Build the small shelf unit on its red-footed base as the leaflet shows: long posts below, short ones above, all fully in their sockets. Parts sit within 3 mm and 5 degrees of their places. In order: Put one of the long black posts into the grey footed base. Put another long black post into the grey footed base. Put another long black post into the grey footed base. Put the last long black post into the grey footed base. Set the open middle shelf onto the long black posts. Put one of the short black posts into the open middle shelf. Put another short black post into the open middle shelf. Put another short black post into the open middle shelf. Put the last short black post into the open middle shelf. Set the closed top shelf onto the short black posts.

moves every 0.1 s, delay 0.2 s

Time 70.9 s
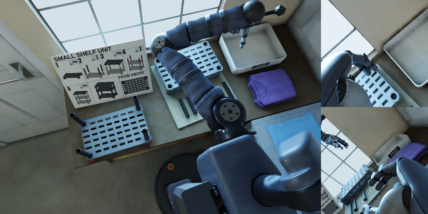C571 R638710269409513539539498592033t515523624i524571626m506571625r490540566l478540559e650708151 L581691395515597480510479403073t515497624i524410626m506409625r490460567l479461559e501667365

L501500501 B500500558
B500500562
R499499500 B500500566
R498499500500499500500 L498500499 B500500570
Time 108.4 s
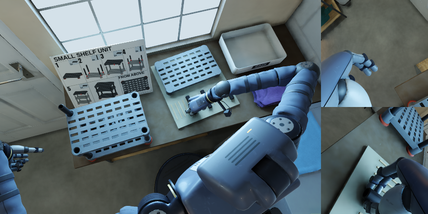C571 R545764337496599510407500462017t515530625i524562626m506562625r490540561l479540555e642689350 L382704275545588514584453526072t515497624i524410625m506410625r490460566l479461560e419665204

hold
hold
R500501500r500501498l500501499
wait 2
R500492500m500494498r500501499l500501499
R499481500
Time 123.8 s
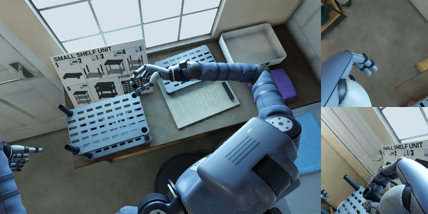C571 R477688338425522437435493575017t515531624i523563625m506562626r490542556l478541551e605706358 L382704275545588514584453526072t515497624i524410625m506410625r490460566l479461560e419665204

R497514502t500514496i500495499m500492496r499501500
R501512501
R501505500
hold
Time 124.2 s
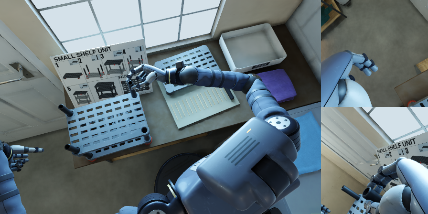C571 R474690340420512441441500581017t515531624i524563625m506562626r490543556l478541551e600716352 L382704275545588514584453526072t515497624i524410625m506410625r490460566l479461560e419665204

hold
hold
hold
hold
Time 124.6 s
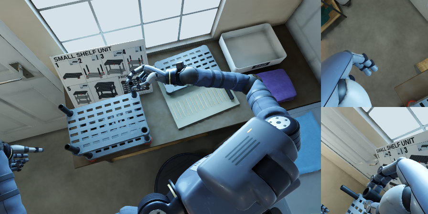C571 R474691340420512442441500581017t515531624i524563625m506563625r489543556l478541551e601717352 L382704275545588514584453526072t515497624i524410625m506410625r490460566l479461560e419665204

R500499499
R500499499
R500499500
hold
hold
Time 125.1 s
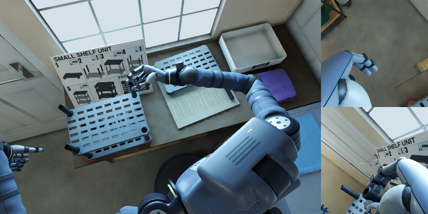C571 R474691340420512441441500581017t515531624i524563625m506563625r489543556l478541551e601717352 L382704275545588514584453526072t515497624i524410625m506410625r490460566l479461560e419665204

R501502500
R500504500
R500506500
R500506500
R500507500
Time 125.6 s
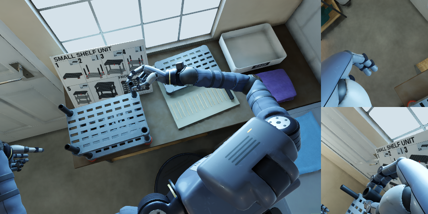C571 R474692340420512441441500581017t515531624i524563625m506563625r489543556l478541551e601717352 L382704275545588514584453526072t515497624i524410625m506410625r490460566l479461560e419665204

R500509500e503501499
R500510500e503502498
R500510500e503503497
R500509500e502503497
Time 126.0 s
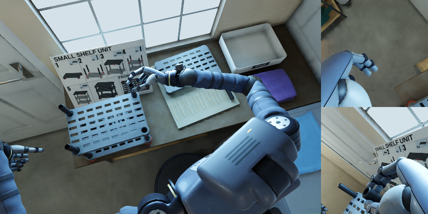C571 R473695340420512441441500581017t515531624i524563625m506563625r489543556l478541551e602718351 L382704275545588514584453526072t515497624i524410625m506410625r490460566l479461560e419665204

R500507500e502503498
Re501502499
hold
hold
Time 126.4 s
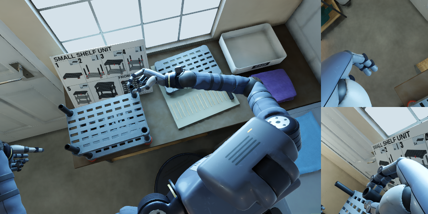C571 R473698340420512441441500581017t515531624i524563625m507563625r489543556l478541551e602719350 L382704275545588514584453526072t515497624i524410625m506410625r490460566l479461560e419665204

hold
R500501500500500500500t500507498i500497499m500496498
R500500500t499500500i500499500m500499500
Rt500498500i500502500m500501500
R501498501t500498500i500503500m500503500
R506496505t500497500i500504500m500504500
R514492509t500501500i500501500m499500500
R525488515502500499500t500497500i500501500m500502500r500498503l500500502
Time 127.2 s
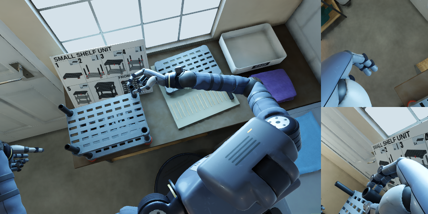C571 R473698340420512441441500581021t515529625i524565625m507564625r489543556l478541551e602719350 L382704275545588514584453526072t515497624i524410625m506410625r490460566l479461560e419665204

R534486519505499498500t500498500r501497504l500499503e538460517
R537493517510497495500m500502500r500498507l501498506e542451517
R535502512513496492500r500499505l500499504e539451512
R532508508515495491500r500500504l500500502
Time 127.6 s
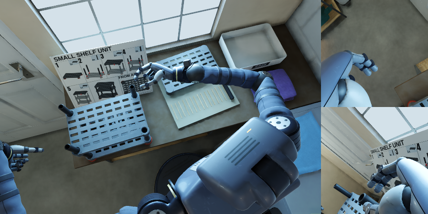C571 R483694346420515442441498580026t515526625i524567625m507567625r490541559l478541552e613710354 L382704275545588514584453526072t515497624i524410625m506410625r490460566l479461560e419665204

R530509506516495492500i499501500l500500502
R529510505516495492500r500500502
R529510505516495491500r500500502
R530510505516494491500l501500501
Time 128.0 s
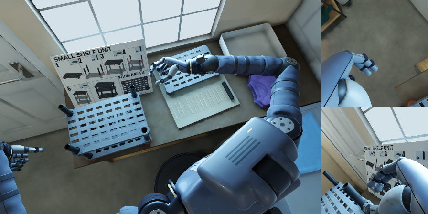C571 R497697350427536442435488575027t515526625i524567625m506568625r490540564l478540557e628691357 L382704275545588514584453526072t515497624i524410625m506410625r490460566l479461560e419665204

R531511504516494491500l501500501
R531512504516494491500
R530512503516494491500l500500501
R531512504516493492500
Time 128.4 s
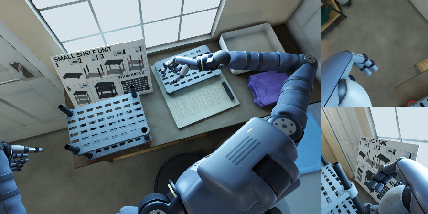C571 R510702353437558448428480567027t515526625i523568625m506568625r490540566l479539559e638682354 L382704275545588514584453526072t515497624i524410625m506410625r490460566l479461560e419665204

R532513504515492493500
R534514503515491493500
R534515503515491492500
R535516502514490493500
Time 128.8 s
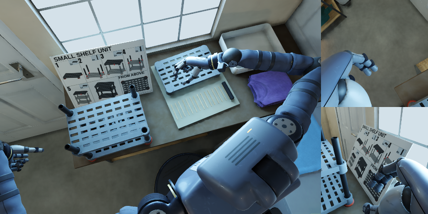C571 R524709355449575458420475554027t515526625i523568625m506568625r490540566l478539559e647679348 L382704275545588514584453526072t515497624i524410625m506410625r490460566l479461560e419665204

R535516502514489493500
R536516502514489493500
R536517502513488494500
R537518501513487494500
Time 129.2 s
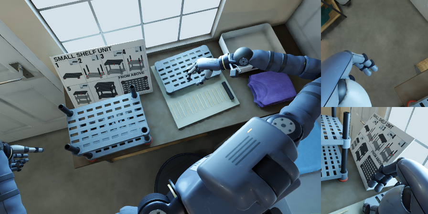C571 R542716356464589471409475534027t515526625i523568625m506568625r490540566l478539559e658674339 L382704275545588514584453526072t515497624i524410625m506410625r490460566l479461560e419665204

R538518501512487494500
R538519500512487494500
R538520500511486494500
R538520500510485494500
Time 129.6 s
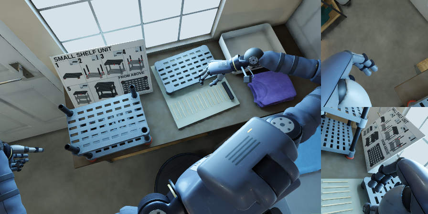C571 R556723357475595481404477515027t515526625i523568625m506568625r490540566l478539559e663671333 L382704275545588514584453526072t515497624i524410625m506410625r490460566l479461560e419665204

R538520500510485494500
R538520500510485494500
R539520500510485494500
R538522499510485494500
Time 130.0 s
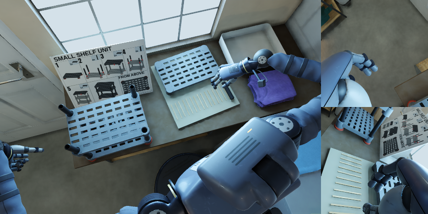C571 R572732358485599493401485492027t515526625i523568625m506568625r490540566l478539559e667666326 L382704275545588514584453526072t515497624i524410625m506410625r490460566l479461560e419665204

R537525499510485495500e505497489
R530532499508488496500
R520537500505492497500
R510533500502496498500
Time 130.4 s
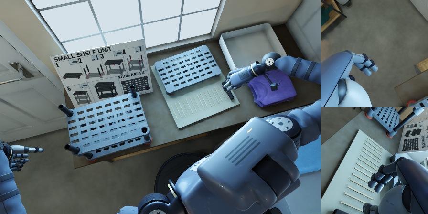C571 R589742358494600505405496469027t515526625i523568625m506568625r490540566l478539559e670663321 L382704275545588514584453526072t515497624i524410625m506410625r490460566l479461560e419665204

R503523500
R500512500
L500500499
hold
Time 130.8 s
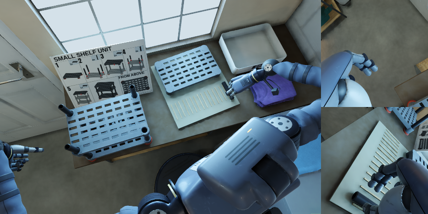C571 R594755358496599509408499462027t515526625i523568625m506568625r490540566l478539559e669665323 L382704275545588514584453526072t515497624i524410625m506410625r490460566l479461560e419665204

hold
R500506500
R500512500
R500516499
